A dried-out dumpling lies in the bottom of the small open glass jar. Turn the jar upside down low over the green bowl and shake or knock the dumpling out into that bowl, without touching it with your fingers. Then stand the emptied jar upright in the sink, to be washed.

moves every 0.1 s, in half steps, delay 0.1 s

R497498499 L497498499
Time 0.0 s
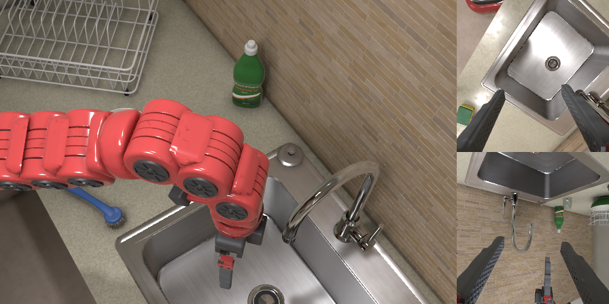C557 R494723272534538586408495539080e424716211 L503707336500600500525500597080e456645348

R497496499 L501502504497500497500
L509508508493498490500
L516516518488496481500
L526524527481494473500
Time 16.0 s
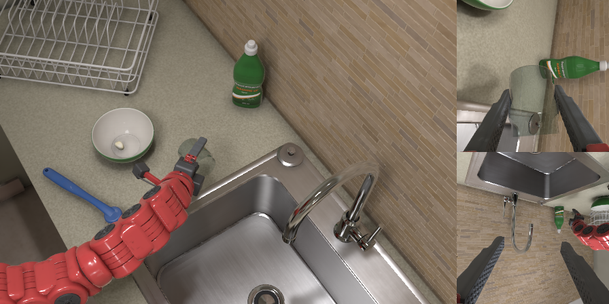C557 R494723272534538586408495539080e424715211 L488763418524553581523415548058e430738336

L582514434462492468500
L580514434465492469500
L578508435465492469500
L573498439465492469500
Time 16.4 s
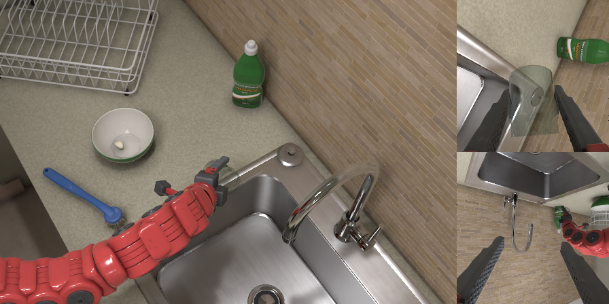C557 R494723272534538586408495539080e424716211 L504767406531565569503427568058e439730335

L568484442462490468500
L562470446462490468500
L556462452464490467500
L549482457464492467500
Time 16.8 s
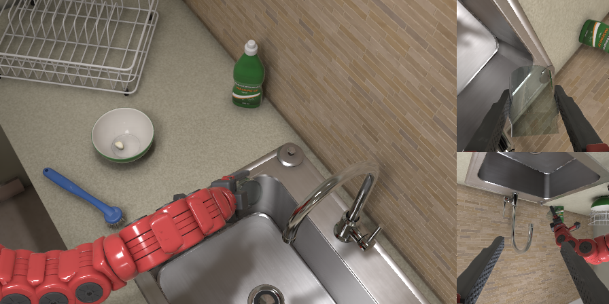C557 R494723272534538586408495539080e424716211 L514764398539572558488442580058e443725336

L541512464465490469500
L534560468465492471500
L527598472468492473500
L519626481471492474500
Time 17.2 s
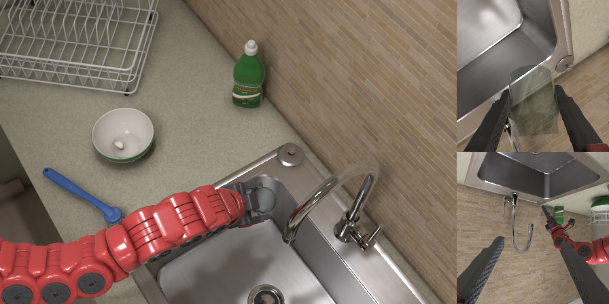C557 R494723272534538586408495539080e424715211 L522768391549574545474463589058e444722338

L513636483472494473500
L510636486470494472500
L506634487470494472500
L501620491471494476500
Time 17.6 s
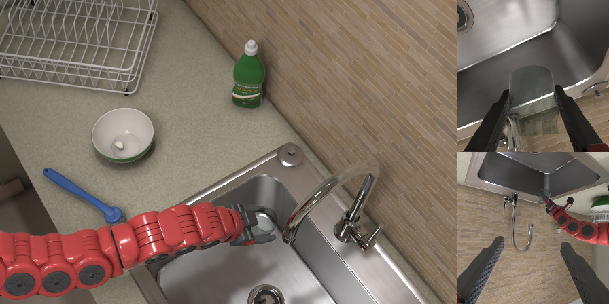C557 R494723272534538586408495539080e424716211 L526791389559573535466483592058e440731345

L496600495477494480500
L496558499485496486500
L494526500
hold
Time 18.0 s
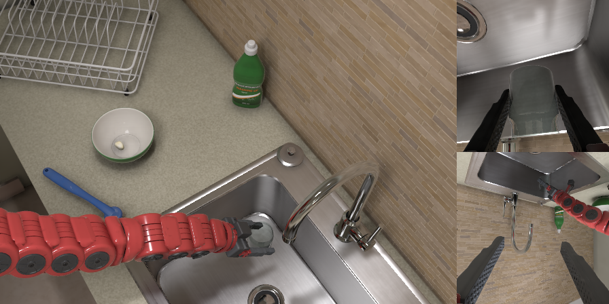C557 R494723273534538586408495539080e424715211 L526807388565570528461499592058e439735354

hold
hold
hold
hold
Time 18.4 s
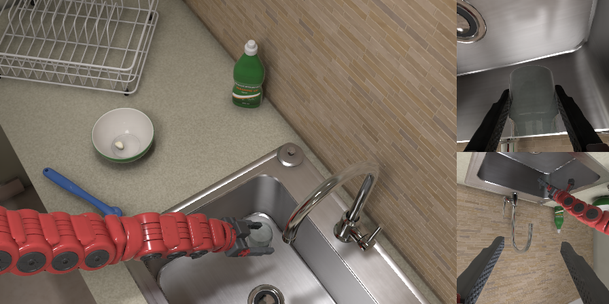C557 R494723273534538586408495539080e424715211 L526807388566570528461499592058e439735355

hold
hold
L497494497
hold
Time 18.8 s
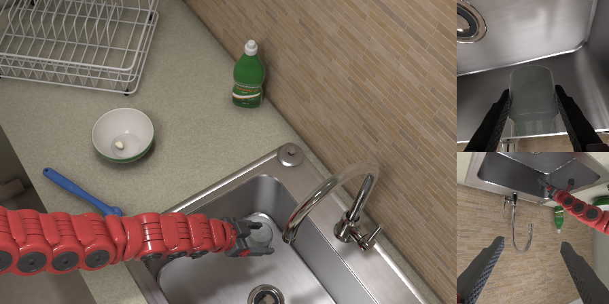C557 R494723273534538586408495539080e424715211 L526807388566570528462499592058e439735355

hold
hold
L496496499
R497504499e503508501 L496504499e504502505
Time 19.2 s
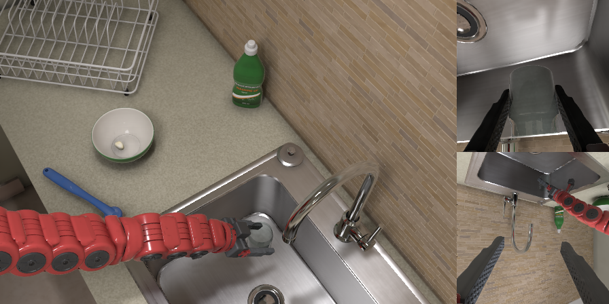C557 R494723272534538586408495539080e424715211 L526807388566570528462499592058e439735355

R497520499e503522501 L496518499e504516505
R497538499e503540501 L496536499e506532504
R497556499e501552502 L497554499e512542505
R497558499e501554502 L497556499e511548503
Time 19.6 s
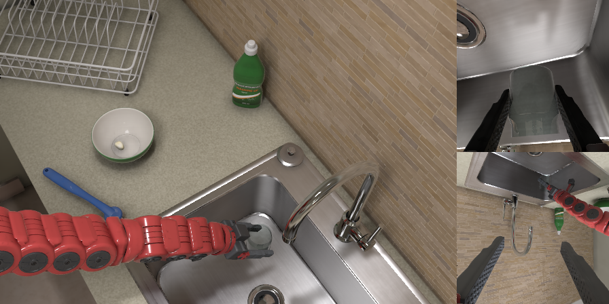C557 R494728272534538586408495539080e424719211 L526812388566570528462499592058e439738355

R497554499e500552500 L497552499e509548501
R496546499e503548501 L496544499e504548499
R495544497e502546499 L496542499e502546499
R496544499e502548499 L495542497e502548499
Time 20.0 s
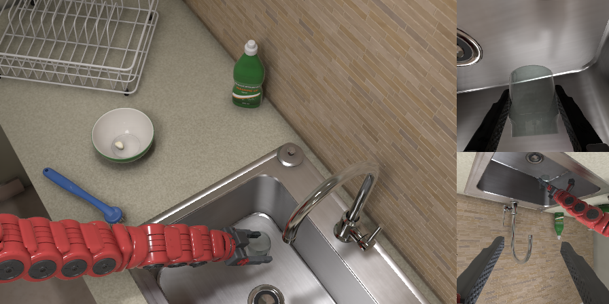C557 R494738272534538586408495539080e424728211 L526822388566570528462499592058e440746356

R497544499e503548501 L495544497e502548499
R497544499e503546501 L496542499e502548499
R497540499e504542499 L497538499e500548500
R497528499e504534499 L497526499e497544497
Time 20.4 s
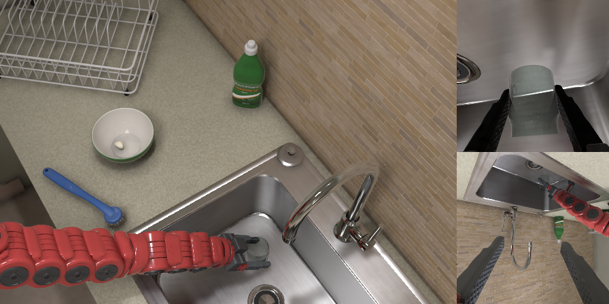C557 R494747272534538586408495539080e423738211 L526831388566570528462499592058e440756356

L497510499e497528497
Le499512498
hold
hold
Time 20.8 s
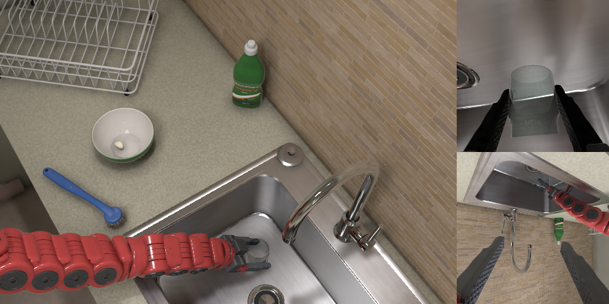C557 R494748272534537586408495539080e424741211 L526831388566570528462499592058e439760355

hold
L495506497500500500522
hold
hold
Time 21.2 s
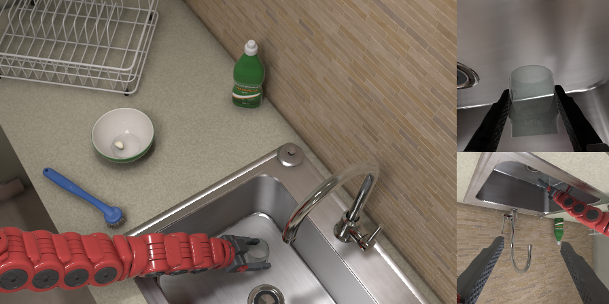C557 R494748272534538586408495539080e424741211 L526831388566570528462499592058e439759356

hold
hold
hold
L497500499500500500500
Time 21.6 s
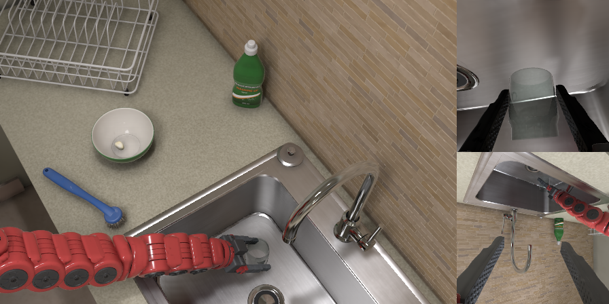C557 R494749272534538586408495539080e424741211 L526833388566570528462499592078e439760355

L497494499
L496492499
L492480494
L487460494
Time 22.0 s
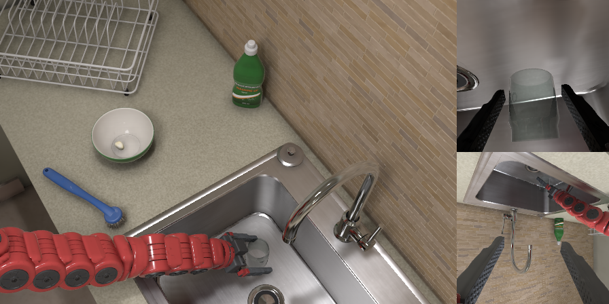C557 R494749272534538586408495539080e424741211 L526832388566570528461499592080e439760355

L482430489
L478400490
L473380488
L469372489
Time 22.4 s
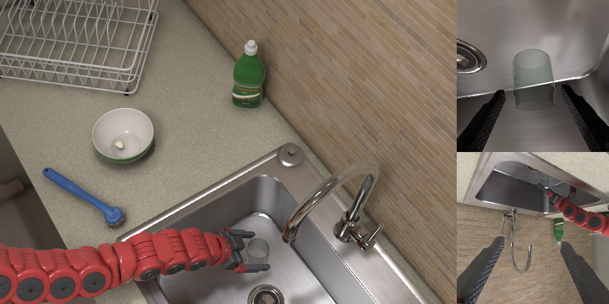C557 R494749272534538586408495539080e424741211 L523821386566570528462500592080e434760349

L470372491
L472380490
L477400488
R497498499 L482422489
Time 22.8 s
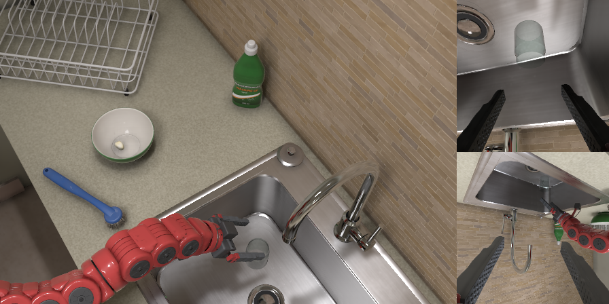C557 R494749272534538586408495539080e424741211 L518800385566570528461500592080e433752337

L489452493
hold
R497498499
L499496498
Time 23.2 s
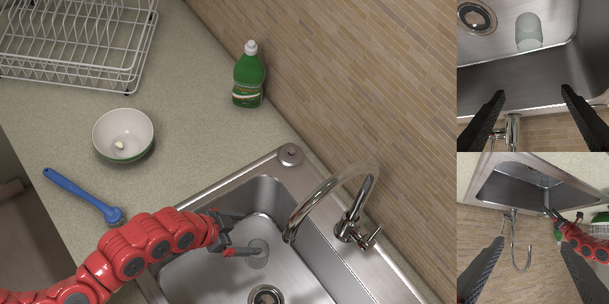C557 R494749272534538586408495539080e424741211 L517792384566570528461500592080e434748332

hold
hold
hold
hold
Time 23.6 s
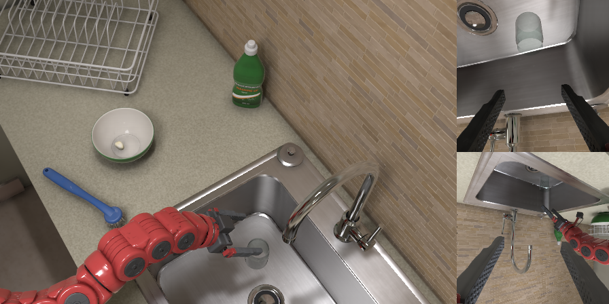C557 R494749272534538586408495539080e424741211 L517792384566570528461499592080e434748332

hold
hold
hold
hold
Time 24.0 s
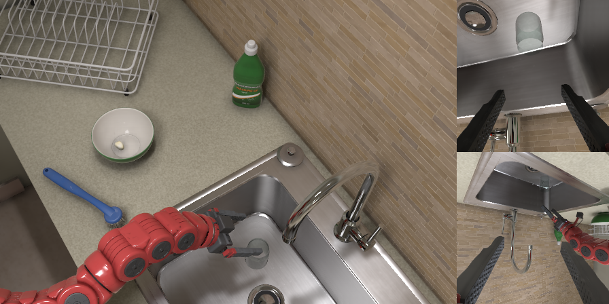C557 R494749272534538586408495539080e424741211 L517792384566570528461499592080e434748332

hold
hold
hold
hold
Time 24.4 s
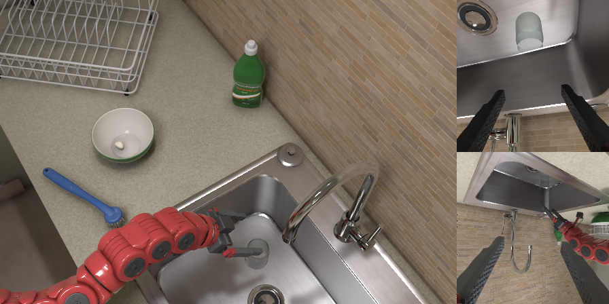C557 R494749272534538586408495539080e424741211 L517792384566570528461499592080e434748332

hold
hold
hold
hold
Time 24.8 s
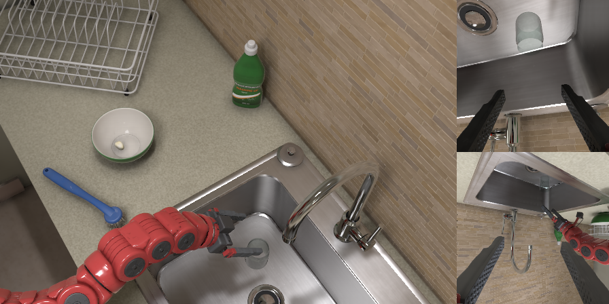C557 R494749272534538586408495539080e424741211 L517792384566570528461499592080e434748332

done
